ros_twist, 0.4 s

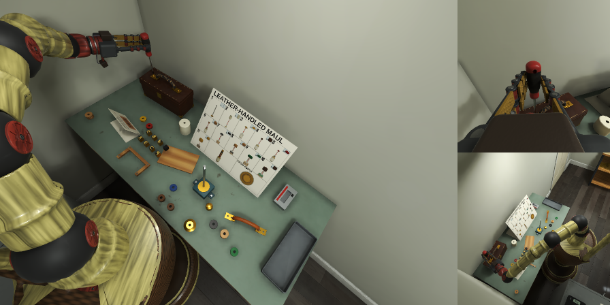R 816 188 304, 71 -67 -24, -69 -73 0, 32. Base. Camera 54 -276 886, 50 0 -87, 20 -97 12

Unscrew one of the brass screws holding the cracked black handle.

twist: {linear: {x: 0.000, y: 0.001, z: -0.004}, angular: {x: 0.00, y: 0.00, z: 0.00}}
gripper: {position: 0.000}
cmd_vel: {linear: {x: 0.000, y: 0.000}, angular: {z: 0.000}}
